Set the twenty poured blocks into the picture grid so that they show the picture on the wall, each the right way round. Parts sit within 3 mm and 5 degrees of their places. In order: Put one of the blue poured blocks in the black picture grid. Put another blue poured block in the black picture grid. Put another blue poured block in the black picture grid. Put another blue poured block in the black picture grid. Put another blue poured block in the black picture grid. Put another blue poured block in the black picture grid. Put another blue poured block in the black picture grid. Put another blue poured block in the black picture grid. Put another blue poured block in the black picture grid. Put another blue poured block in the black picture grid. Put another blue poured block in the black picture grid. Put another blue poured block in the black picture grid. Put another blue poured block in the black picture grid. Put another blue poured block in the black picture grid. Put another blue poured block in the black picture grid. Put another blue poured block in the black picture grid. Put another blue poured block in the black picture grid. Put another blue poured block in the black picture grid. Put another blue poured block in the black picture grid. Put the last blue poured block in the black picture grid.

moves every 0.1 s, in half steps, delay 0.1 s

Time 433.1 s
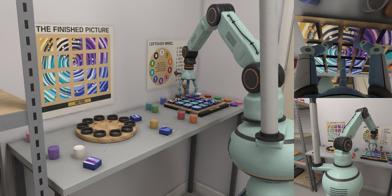C514 R563593636500600501591500541061t500461647i534519646m467519646e586478567

R442498395500468500500
R439500393500468500500
R441500393498468500500
R441500393498466500500
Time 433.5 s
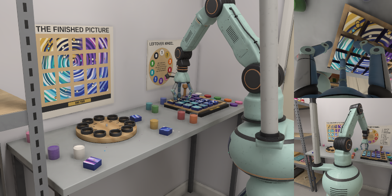C514 R550592612500600501578499562061t500461647i534519646m467519646e581470555

R442500395498466500500
R441498393498468500500
R441498393498468500500
R442500395498466500500
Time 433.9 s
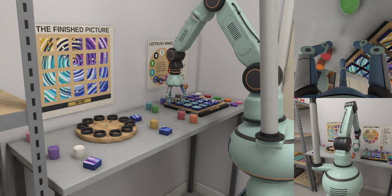C514 R537592589500600501560499580061t500461647i534519646m466519646e578466543

R439500393498466500500
R439500393498468500500
R442500395498468500500
R442500395498466500500
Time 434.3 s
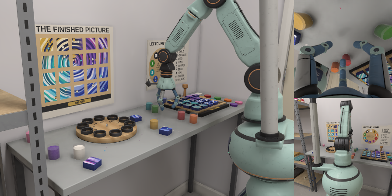C514 R524592565500600501538499592061t500461647i534519646m466519646e573465534

R442500395498466500500
R439500393498466500500
R439500393498468500500
R440502395498468500500
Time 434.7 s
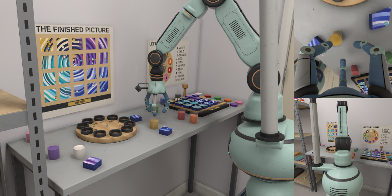C514 R511592542500600501513499599061t500461647i534519646m466519646e567466525

R440502395498466500500
R439500393498466500500
R439500393498468500500
R439500393498468500500
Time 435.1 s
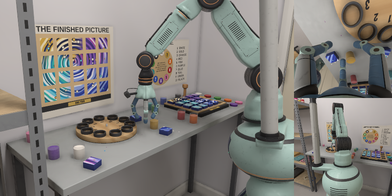C514 R498592519500600501488499599061t500461647i534519646m466519646e559470516

R440500395498466500500
R439502393498466502500
R439502393498468502500
R439500393498468500500
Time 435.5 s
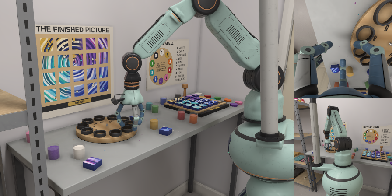C514 R485592495500600501464499593061t500461647i534519646m466519646e551477505

R439500393498466500500
R439502393498466500500
R441502393498468500500
R442502395498468502500
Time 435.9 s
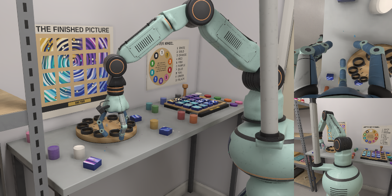C514 R472592472501600501442500581061t500461647i534519646m466519646e543489493

R446502404498468502500
R454504419498472500500
R467510443498480500500
R479516465498488502500
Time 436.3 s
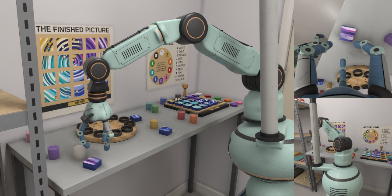C514 R461593452501600500425500567061t500461647i534519646m467519646e537504482

R491512483500494502500
hold
hold
hold
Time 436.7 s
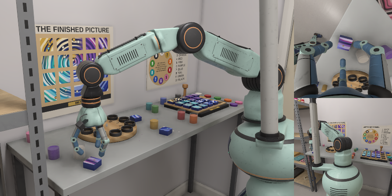C514 R459595449500600501423500563061t500461647i534519646m466519646e536507481

hold
R496500501
R490500500
R488500500
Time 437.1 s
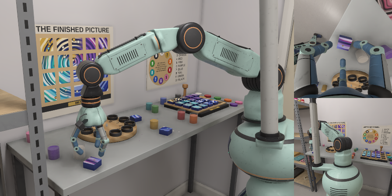C514 R458595449500600500423500564061t500461647i534519646m466519646e535508481

R490500500
R494500499
hold
hold
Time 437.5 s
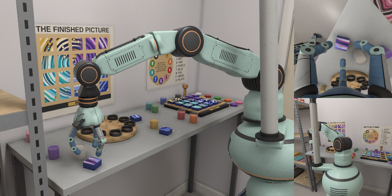C514 R457595449500600500423500564061t500461647i534519646m466519646e535510480

hold
R500518500498502500500
R500538500
R500544500
R500538498t500506500i495497500m505498500
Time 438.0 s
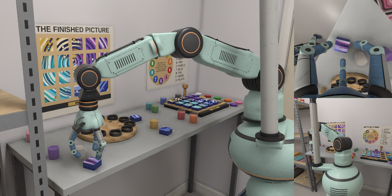C514 R457600449500600500423500564061t500461647i534519646m466519646e534513480

R502526500t500504500i498499500m502499500
R500514500t500504499i494497499m506497499
Rt500504500i496498500m503498500
Rt500504500m503498500
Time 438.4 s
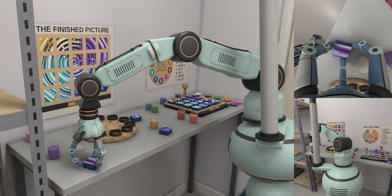C514 R457605449500600500423500564052t500466646i530517646m470517646e533515480

Rt500499501i501500501m499501501
Rt500502499i496498499m504498499
R500498500t500504498i493496498m507496498
R500484500
R502464502t500505499i493496498m507496498
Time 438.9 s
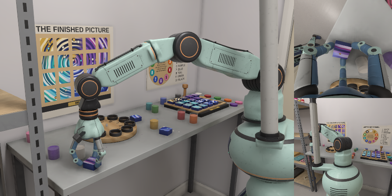C514 R457605449500600500423500564049t500467646i528516646m472516646e533514480

R508440511
R517430525t500505499
R532446549500502500500
R546472573500504500500
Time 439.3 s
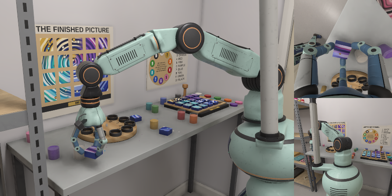C514 R459592453499600499423500564049t500468646i528516646m472516646e538501485

R558488593502506498500
R566496604502506498500
R569500607500504498500
R569500607500504500500
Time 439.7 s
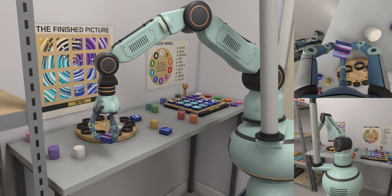C514 R472590473499600500426500567049t500468646i528516646m472516646e547483497

R568498605502506500500
R568498605502506498500
R569500607500504498500
R569500607500504498500
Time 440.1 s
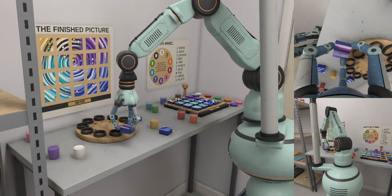C514 R487590496499600500428500570049t500468646i528516646m472516646e556473509

R568500605502506498500
R568500605502506498500
R568500605502506498500
R566498606502504500500
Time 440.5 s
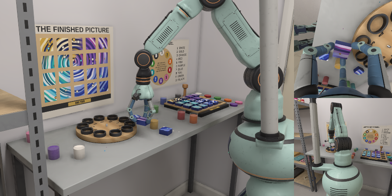C514 R502590520500600499431500573049t500468646i528516646m472516646e566466519

R567500608502504500500
R568500605500506498500
R566500606500506498500
R566500606502504500500
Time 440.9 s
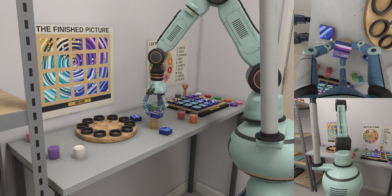C514 R517590543499600499434501575049t500468646i528516646m472516646e574463527

R566500606502504500500
R566500606502506498500
R565500608502506498500
R565500608502504500500
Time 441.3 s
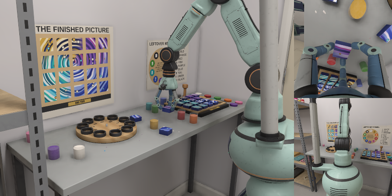C514 R532590566500600499437501578049t500468646i528516646m472516646e580462535

R565500608502504500500i493495498m507498498
R567500610502506500500
R565500610502506498500
R565500608502504498500
